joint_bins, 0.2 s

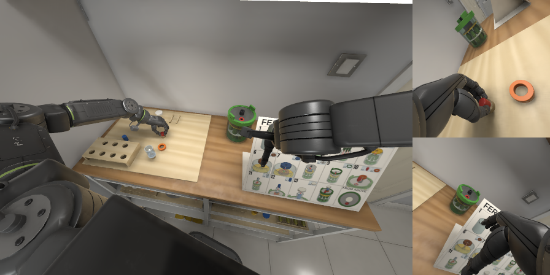R joints 135 23 -117 133 -101 68 -70, 402 -29 1106, 0 0 -100, 100 0 0, 81, tips 13 -10 103, 18 89 104, 3 90 105, -11 90 102, -24 88 86. L joints 93 81 -120 87 129 -39 -64, 469 438 896, 0 0 -100, -71 71 0, 11, tips 13 -28 103, 20 -51 105, 5 -52 104, -8 -34 49, -18 -34 44. Torso joints 757. Base. Head 24 49. Camera 124 34 1423, 59 26 -76, 41 -91 0

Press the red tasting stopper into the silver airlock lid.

128 128 128 128 128 128 128 255 128 128 128 128 128 128 128 128 128 128 128 128 128 128 128 138 133 131 134 116 118 141 0 128 128 128 128 128 128 128 128 128 128 127 127 128 128 128 128 128 128 128 128 128
